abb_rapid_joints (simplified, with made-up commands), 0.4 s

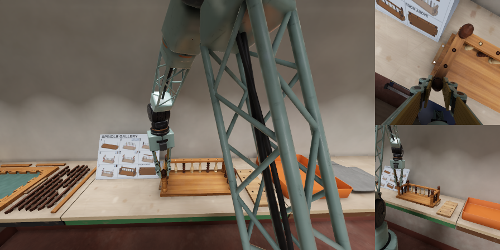R joints -9 18 117 0 45 9, 634 100 1004, 0 0 -100, 1 -100 0, 27. Torso joints 11. Base. Head -21 20. Camera 67 177 1482, 88 -34 -34, -36 -93 0
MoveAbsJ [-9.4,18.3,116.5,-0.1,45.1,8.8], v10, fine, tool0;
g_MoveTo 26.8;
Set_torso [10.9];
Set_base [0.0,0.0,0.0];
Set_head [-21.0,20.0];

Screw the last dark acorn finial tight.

MoveAbsJ [-9.5,18.1,116.7,-0.1,45.1,47.3], v10, fine, tool0;
g_MoveTo 0.0;
